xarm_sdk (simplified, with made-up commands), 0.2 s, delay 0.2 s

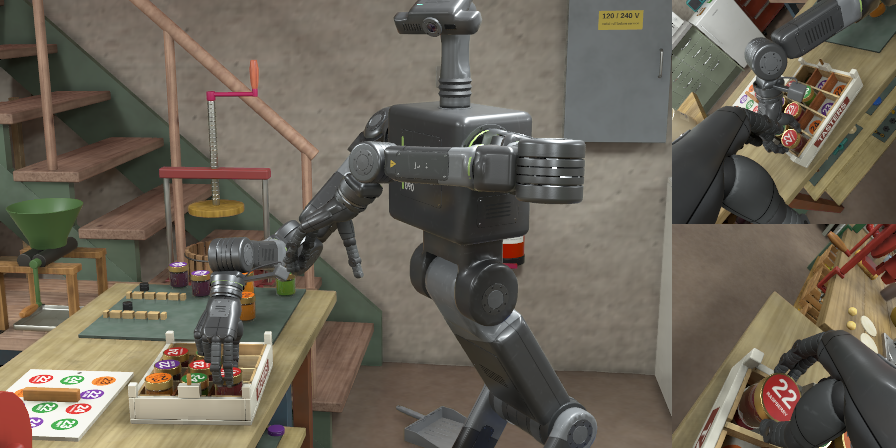R 502 40 84, 0 -1 -100, 57 82 0, 44, tips 16 16 124, 24 75 125, 7 76 125, -10 43 56, -22 42 51. L 347 149 291, 0 0 -100, -57 82 0, 96, tips 15 12 123, 21 -106 124, 4 -106 125, -13 -107 122, -28 -104 102. Base. Camera 1011 1564 740, -42 -88 -23, -90 44 -2
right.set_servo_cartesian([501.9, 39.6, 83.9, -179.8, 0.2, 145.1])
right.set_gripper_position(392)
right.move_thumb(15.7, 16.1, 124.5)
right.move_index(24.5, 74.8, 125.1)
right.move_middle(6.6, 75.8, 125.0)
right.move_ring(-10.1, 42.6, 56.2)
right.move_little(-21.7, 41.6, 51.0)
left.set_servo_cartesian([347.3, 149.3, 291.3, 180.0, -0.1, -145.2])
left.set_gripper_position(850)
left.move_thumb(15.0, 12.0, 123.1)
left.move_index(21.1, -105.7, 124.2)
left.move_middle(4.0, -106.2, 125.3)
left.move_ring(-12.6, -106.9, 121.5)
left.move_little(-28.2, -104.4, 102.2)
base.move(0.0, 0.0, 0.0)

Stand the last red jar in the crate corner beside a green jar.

right.set_servo_cartesian([501.7, 39.1, 69.0, -179.9, 0.2, 145.1])
right.set_gripper_position(263)
right.move_thumb(17.6, 43.0, 118.4)
right.move_index(22.8, 61.5, 122.3)
right.move_middle(6.1, 62.6, 121.1)
right.move_ring(-10.3, 42.8, 56.0)
right.move_little(-21.0, 40.8, 51.6)
left.set_servo_cartesian([347.2, 149.4, 291.4, 179.9, 0.0, -145.2])
